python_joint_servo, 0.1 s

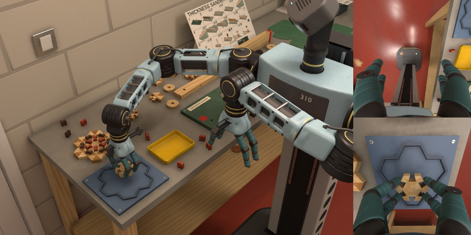R joints 85 63 -91 86 -92 84 113, 510 -373 64, -1 0 -100, -1 100 0, 42, tips 19 -29 131, 19 29 131, -19 29 131, -19 -29 131. L joints 106 9 -80 100 -73 99 4, 345 -51 245, 0 0 -100, 0 -100 0, 112, tips 19 66 131, 19 -66 131, -19 -66 131, -19 66 131. Torso joints 683. Base. Camera 1018 439 1001, -54 -58 -61, -71 70 -3
right.servo_j([1.489, 1.099, -1.596, 1.508, -1.599, 1.473, 1.976])
right.gripper.move(0.042)
right.move_thumb(0.019, -0.029, 0.131)
right.move_index(0.019, 0.029, 0.131)
right.move_middle(-0.019, 0.029, 0.131)
right.move_ring(-0.019, -0.029, 0.131)
left.servo_j([1.842, 0.153, -1.397, 1.741, -1.268, 1.732, 0.065])
left.gripper.move(0.112)
left.move_thumb(0.019, 0.066, 0.131)
left.move_index(0.019, -0.066, 0.131)
left.move_middle(-0.019, -0.066, 0.131)
left.move_ring(-0.019, 0.066, 0.131)
torso.move(0.683)
base.move(0.000, 0.000, 0.000)

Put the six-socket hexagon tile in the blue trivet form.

right.servo_j([1.469, 1.084, -1.602, 1.492, -1.612, 1.441, 1.984])
right.gripper.move(0.027)
right.move_thumb(0.019, -0.023, 0.130)
right.move_index(0.019, 0.020, 0.129)
right.move_middle(-0.019, 0.020, 0.129)
right.move_ring(-0.019, -0.020, 0.129)
